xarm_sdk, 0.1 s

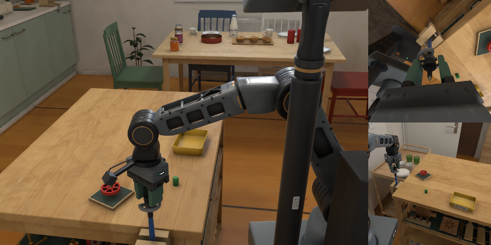R 86 473 996, -1 1 -100, 70 72 0, 37. Base. Camera -687 399 1579, 90 -2 -44, -4 -100 -2
arm.set_servo_cartesian([86.4, 472.5, 995.8, 179.9, -0.6, 135.7])
arm.set_gripper_position(332)
base.move(0.0, 0.0, 0.0)

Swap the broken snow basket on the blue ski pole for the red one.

arm.set_servo_cartesian([86.7, 472.6, 995.8, 179.9, -0.6, 112.7])
arm.set_gripper_position(0)
